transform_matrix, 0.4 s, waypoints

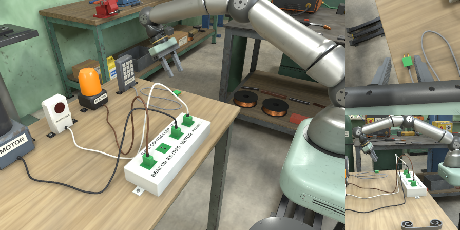R 618 -57 103, -51 1 -86, 21 97 -11, 43. Base. Camera 119 736 535, 45 -69 -56, -84 -54 -2
matrix: -0.830 0.215 -0.515 0.618 0.243 0.970 0.012 -0.057 0.502 -0.115 -0.857 0.103; gripper: 0.043
base: 0.000 0.000 0.000

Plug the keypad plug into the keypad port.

matrix: -0.777 0.079 -0.625 0.618 0.059 0.997 0.053 -0.057 0.627 0.004 -0.779 0.059
base: 0.000 0.001 0.000
